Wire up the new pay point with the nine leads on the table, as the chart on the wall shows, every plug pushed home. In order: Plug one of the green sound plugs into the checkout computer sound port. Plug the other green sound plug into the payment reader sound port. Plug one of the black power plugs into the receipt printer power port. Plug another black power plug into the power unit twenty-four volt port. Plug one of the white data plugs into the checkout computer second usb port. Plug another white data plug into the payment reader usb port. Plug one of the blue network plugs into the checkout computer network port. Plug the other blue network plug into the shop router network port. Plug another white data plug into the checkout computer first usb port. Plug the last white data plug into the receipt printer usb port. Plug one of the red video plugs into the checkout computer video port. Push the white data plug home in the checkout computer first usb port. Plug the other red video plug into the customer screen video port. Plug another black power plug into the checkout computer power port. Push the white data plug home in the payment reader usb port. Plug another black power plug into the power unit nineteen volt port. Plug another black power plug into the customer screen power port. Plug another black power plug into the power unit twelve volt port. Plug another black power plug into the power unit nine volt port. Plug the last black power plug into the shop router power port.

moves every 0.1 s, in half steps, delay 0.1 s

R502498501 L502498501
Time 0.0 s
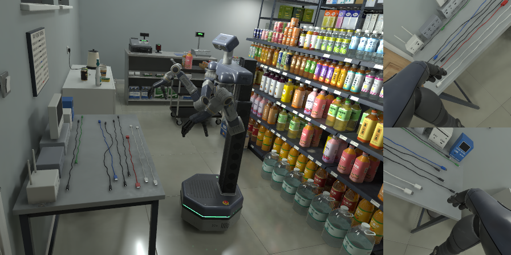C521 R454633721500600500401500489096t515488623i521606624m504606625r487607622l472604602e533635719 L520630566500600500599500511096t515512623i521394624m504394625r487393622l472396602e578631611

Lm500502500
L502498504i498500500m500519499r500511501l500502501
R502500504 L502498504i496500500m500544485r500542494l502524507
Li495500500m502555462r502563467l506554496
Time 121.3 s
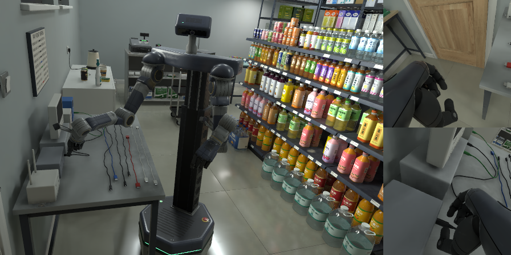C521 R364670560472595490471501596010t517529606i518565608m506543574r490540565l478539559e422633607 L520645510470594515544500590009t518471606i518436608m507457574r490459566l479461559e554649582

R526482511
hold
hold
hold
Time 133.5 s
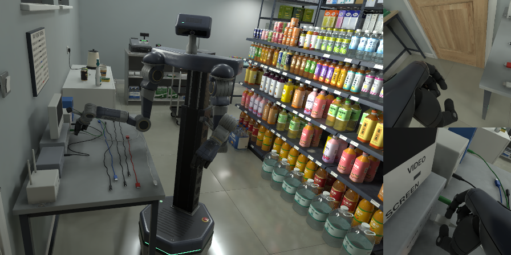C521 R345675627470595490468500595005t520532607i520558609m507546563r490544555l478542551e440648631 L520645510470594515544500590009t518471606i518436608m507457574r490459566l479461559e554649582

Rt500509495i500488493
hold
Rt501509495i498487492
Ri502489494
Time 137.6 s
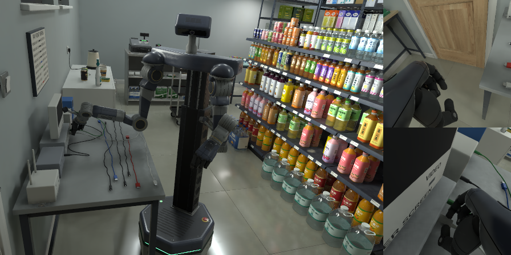C521 R340675625471595488460499592005t518533607i518560610m507546563r490544555l478542551e438648632 L520645510470594515544500590009t518471606i518436608m507457574r490459566l479461559e554649582

hold
R500498497
R495498494t502519488i505478485
Rt501507497i502492496
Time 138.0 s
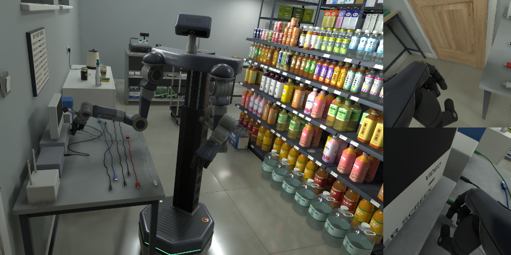C521 R340675625471595488460500592005t518533607i518560610m507546563r490544555l478542551e438648631 L520645510470594515544500590009t518471606i518436608m507457574r490459566l479461559e554649582

R494498495t500499500i500501500
Rt500498500i500502500
Rt501496501i499503500
Rt500495501i499503499
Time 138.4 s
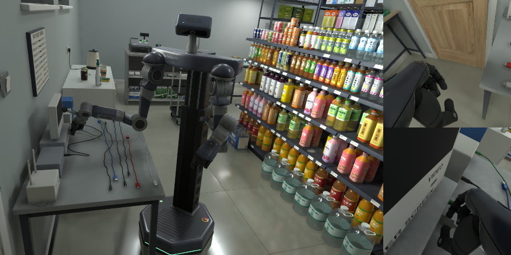C521 R339675625471595488460500592009t518531607i518563611m507546563r490544555l478542551e437648631 L520645510470594515544500590009t518471606i518436608m507457574r490459566l479461559e554649582

Rt499495500i499507498m500499505r500498504l500498504
Rt499498498i499506497m500499506r500496505l500499503
Ri500503498m500500506r500498504l501498506
Rt500501499i500499499m500500506r500500502
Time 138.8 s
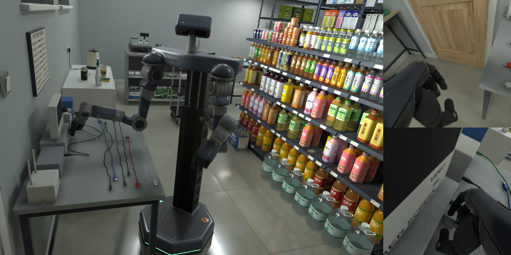C521 R339675624471595488460500592015t517527606i517569608m507545568r490540560l478540554e437648631 L520645510470594515544500590009t518471606i518436608m507457574r490459566l479461559e554649582

R502498501m500499505r500501504l500500503
R506486502m500499504r500501504l500500502
R511474505i500499500l500500502
R519466508r500500502
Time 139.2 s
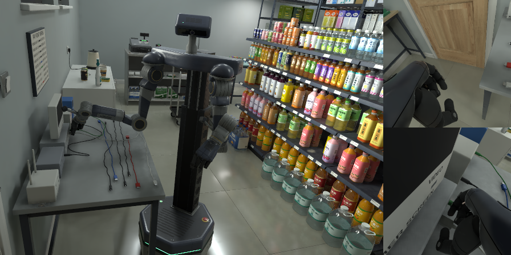C521 R340672625471595488460500592013t517527606i517567607m507544574r490542564l478540558e438648631 L520645510470594515544500590009t518471606i518436608m507457574r490459566l479461559e554649582

R521466508
R514478505r500499501
R506492502r500499501
hold
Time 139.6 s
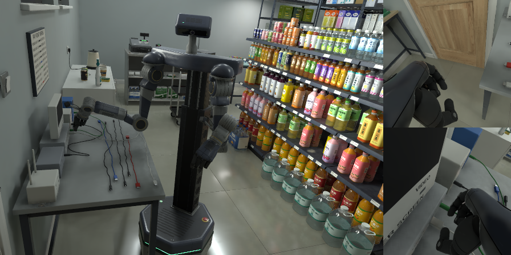C521 R343668626471595488460500592013t517527606i517567607m507544574r490541565l478540559e439648631 L520645510470594515544500590009t518471606i518436608m507457574r490459566l479461559e554649582

Rl501500501
R503498502
R519488504500496500500
R538478502500490500500
R541478495500480500500
